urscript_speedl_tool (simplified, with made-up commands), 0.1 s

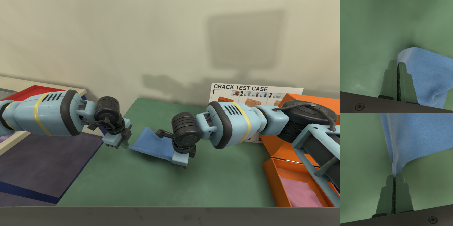R 41 454 196, -1 100 2, 24 -2 97, 2. L -198 453 263, 0 100 0, 25 1 97, 2. Base. Head 0 44. Camera 551, 0 70 72, 100 0 0

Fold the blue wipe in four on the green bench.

right: speedl(in_tool([-0.003, -0.086, 0.077, 0.00, 0.00, 0.00]), a=5)
right: rq_move(255)
left: speedl(in_tool([-0.002, -0.086, 0.080, 0.00, 0.00, 0.00]), a=5)
left: rq_move(255)
set_base([0.000, 0.000, 0.00])
set_head([0.00, 0.00])
